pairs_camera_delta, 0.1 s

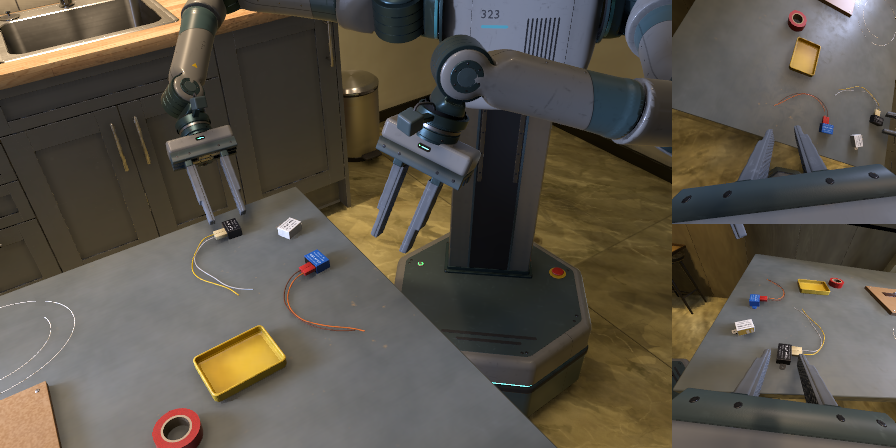R -211 -22 1134, 38 90 -21, -90 31 -30, 50. L 85 17 870, -29 82 49, -82 -47 32, 38. Camera 679, -8 -80 -60

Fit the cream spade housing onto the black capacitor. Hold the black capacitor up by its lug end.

R: position x=-10 y=-39 z=-9 rotation rx=-0.1 ry=-0.1 rz=+0.1 | L: position x=+0 y=+0 z=+0
